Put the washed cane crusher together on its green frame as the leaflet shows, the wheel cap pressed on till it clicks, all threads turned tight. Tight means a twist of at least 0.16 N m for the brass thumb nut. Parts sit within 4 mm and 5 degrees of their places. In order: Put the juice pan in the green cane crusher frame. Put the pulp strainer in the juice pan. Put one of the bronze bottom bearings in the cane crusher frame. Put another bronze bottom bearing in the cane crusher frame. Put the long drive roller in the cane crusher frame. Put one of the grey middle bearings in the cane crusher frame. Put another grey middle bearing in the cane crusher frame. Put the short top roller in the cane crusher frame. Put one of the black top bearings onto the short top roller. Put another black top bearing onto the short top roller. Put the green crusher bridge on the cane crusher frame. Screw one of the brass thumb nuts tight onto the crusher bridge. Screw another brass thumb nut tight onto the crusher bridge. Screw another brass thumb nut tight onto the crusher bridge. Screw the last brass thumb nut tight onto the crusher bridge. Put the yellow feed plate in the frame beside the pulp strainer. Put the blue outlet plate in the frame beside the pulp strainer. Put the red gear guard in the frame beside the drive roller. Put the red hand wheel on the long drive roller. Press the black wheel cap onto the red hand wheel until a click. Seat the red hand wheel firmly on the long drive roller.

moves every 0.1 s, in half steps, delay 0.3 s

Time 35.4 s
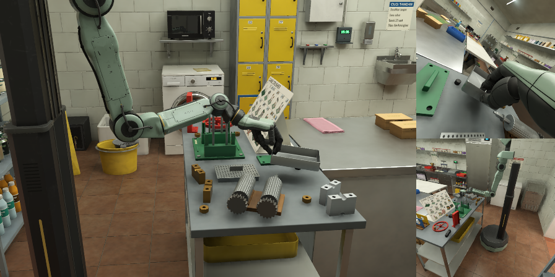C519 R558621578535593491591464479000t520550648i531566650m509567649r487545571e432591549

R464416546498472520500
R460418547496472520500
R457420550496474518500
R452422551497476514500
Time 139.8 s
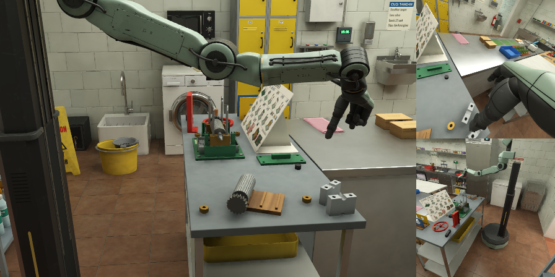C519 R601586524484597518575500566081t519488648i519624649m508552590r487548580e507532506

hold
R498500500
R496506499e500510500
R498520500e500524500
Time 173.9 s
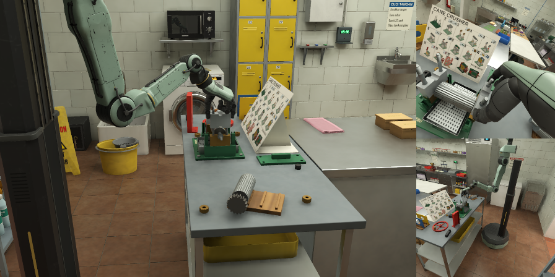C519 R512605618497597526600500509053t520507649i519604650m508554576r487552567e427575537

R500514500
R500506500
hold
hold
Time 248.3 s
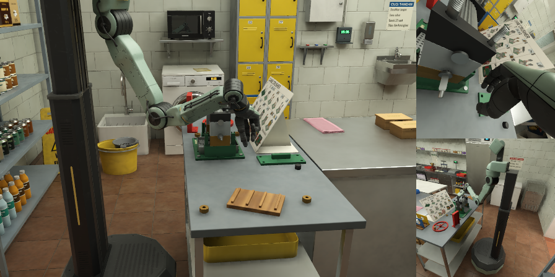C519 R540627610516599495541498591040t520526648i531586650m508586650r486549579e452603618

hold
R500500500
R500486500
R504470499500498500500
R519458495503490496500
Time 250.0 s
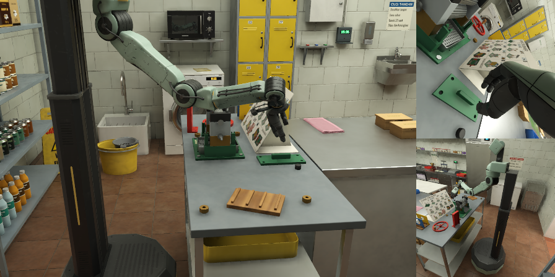C519 R574623610536593505493498600040t520526648i531586650m508586650r486549579e480578609

R500520502
hold
R500504500
hold
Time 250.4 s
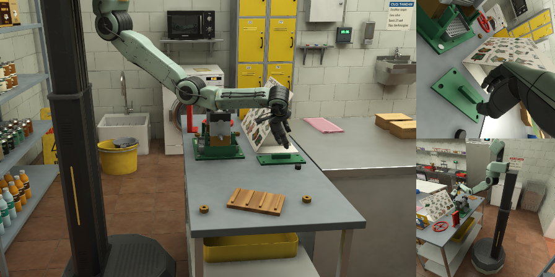C519 R577630611538592504490500599040t520526648i531586650m508586650r486549579e483576610

hold
R490520501t500501500i500499500m500499500
R484538500t500505500i500496500m500496500
R488548500498500498500
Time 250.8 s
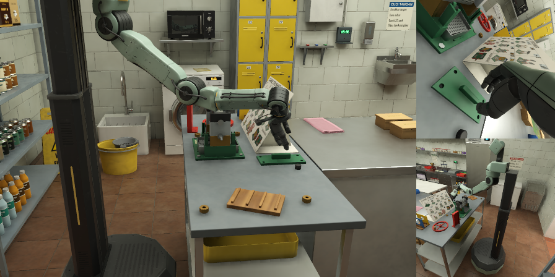C519 R577631611538592504490500599040t520526648i531586650m508586650r486549579e483576610

R496544499i500496500m500496500
R496534499t500503500i500496500m500496500
R500520500t500503500i500496500m500496500
Rt500503500i500496500m500496500
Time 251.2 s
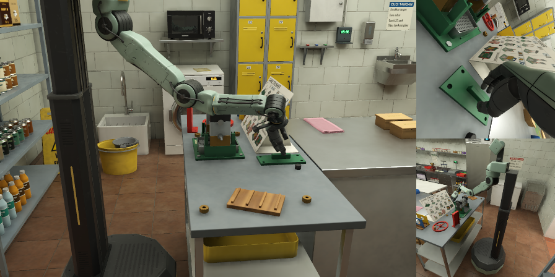C519 R575641611539592504490500599032t520531648i531582650m508582650r486549579e480579611

Rt500503500i500496500m500496500
R500508498t500504500i500496500m500495500
Ri500495500m500495500
Rt499504500m500495500
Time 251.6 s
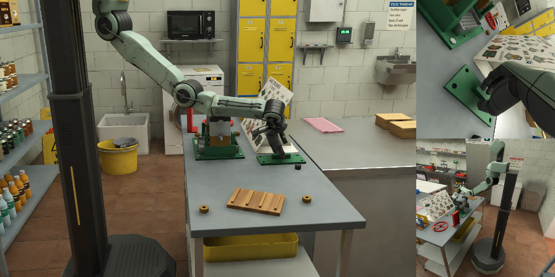C519 R574642612539592504490500599024t520534648i530578650m508576650r486549579e481579611

Rt499504500i500495500m500495500
Rt500504500i501495500m500495500
Rt500504500i501494500m500501500
Rt500499500i500494500m500501500
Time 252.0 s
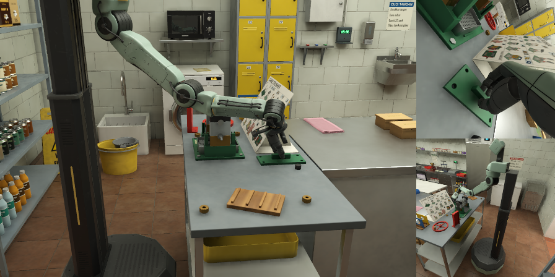C519 R574642612539592504490500599016t519538648i530575650m508571650r486549579e481579611

Ri500494500
Rt501508498i499496498m500495498
Rt502522493i498490495m499489495r500500497
Rt504533487i497484493m499484493
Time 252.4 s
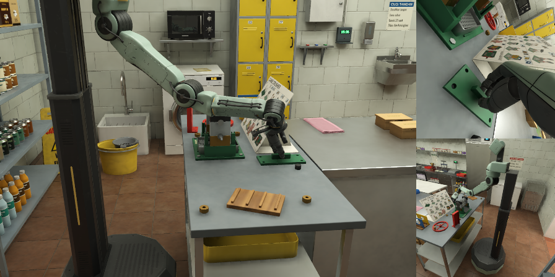C519 R574642612539592504490500599013t519539649i531570651m508571650r486549579e481579611

Rt504534486i497483493m499483492r500500496
R500504498r500500497
R500492498r500500497
R498472498r500501497
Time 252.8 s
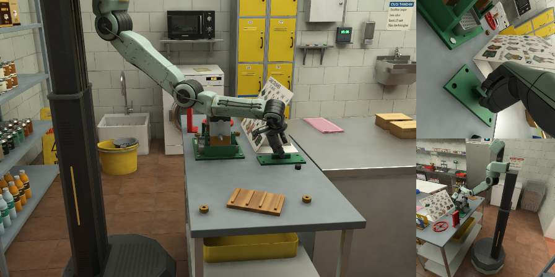C519 R575642612539592504490500599008t519542648i530569650m509569650r486549577e481579611

R498444498502502500500r500501497
R500416498503504496500
R494390499505506495500m496483491r500501497
R490382501507508495500
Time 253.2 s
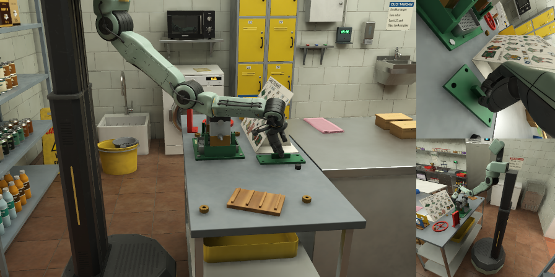C519 R575638611538592504491500600008t521542649i530569650m510569650r486549572e480580611

R490382497509512495500
R491386495509516495500t503533485r500501498
R487386494509518495500
R482386495508520497500
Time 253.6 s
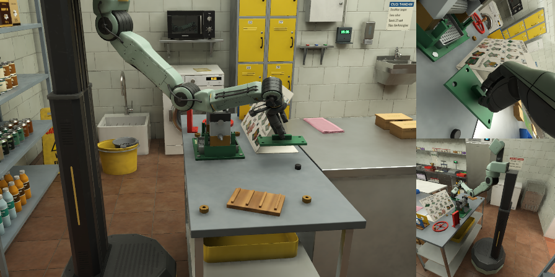C519 R574618611542591505496496600008t521542649i530570650m507568650r486550569e478582610

R479386493504526499500
R477388495502528500500t501532486m500485492
R469392502498530500500
R462400509496534501500
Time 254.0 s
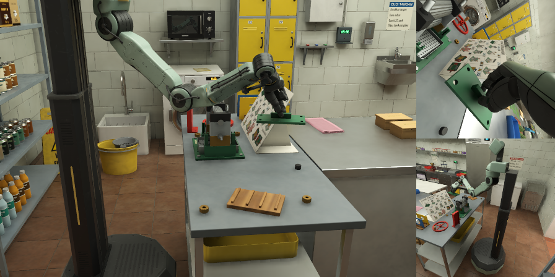C519 R571595610545589503511491599007t521542648i530570650m506568650r486551567e477582609

R451428529493536503500
R445460547490534503500t500532485
R453506560488534502500
R469540564488534502500
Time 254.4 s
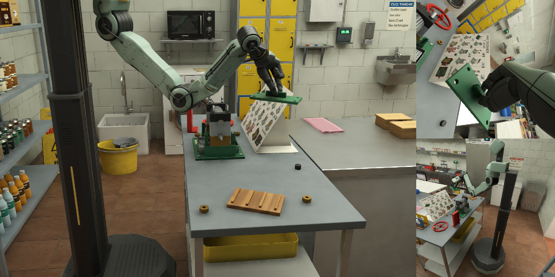C519 R563572611543590488538494592007t521543648i530570650m506567649r486551567e477583610

R479564564485534504500
R486570559485532504500t499531486i497481492
R488566553486528502500
R490558545488524500500
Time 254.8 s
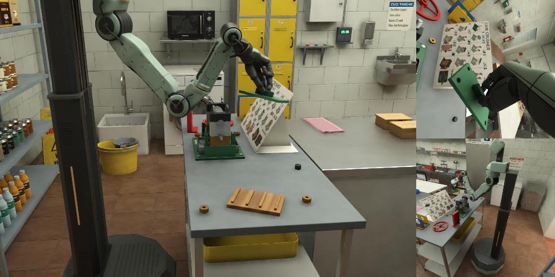C519 R555580623535588469561503579006t521544648i530571650m506566649r486551567e469595625

R493544535492518499500
R496534528494512499500
R497522518496506499500t498530486m501487493
R496512512498502500500
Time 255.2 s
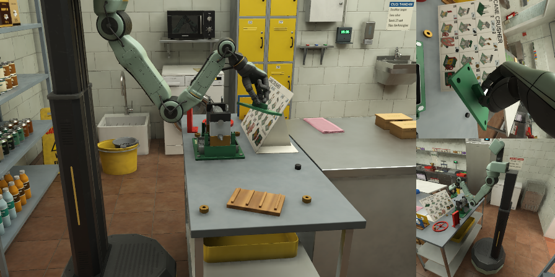C519 R553594632527586456575510566006t521544648i530571650m506566649r486551567e460603637

hold
hold
R498492502
hold
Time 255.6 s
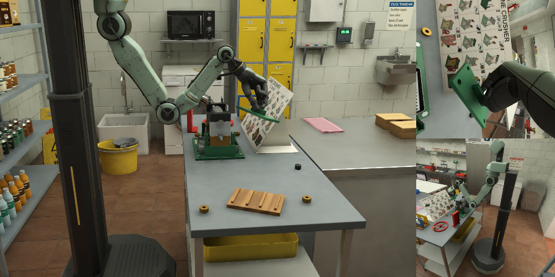C519 R553598635526585454577511563005t519545647i531570650m509568650r486551567e457605640

hold
R496486499e506490501
R496474499e506480501
R498462502e506466501
R498452502e506458503
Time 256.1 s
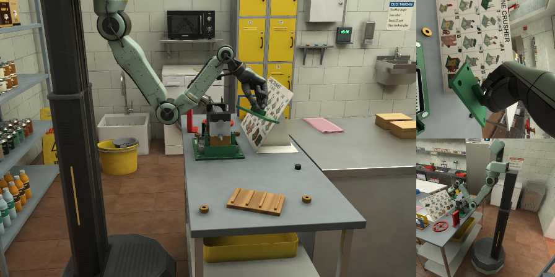C519 R553598635526585454577511563005t519545647i531570650m509568650r486551567e457605640

R498444502e510452501
R496444501e510452501
R496448501500500502500e508454501
R498450502e506456501
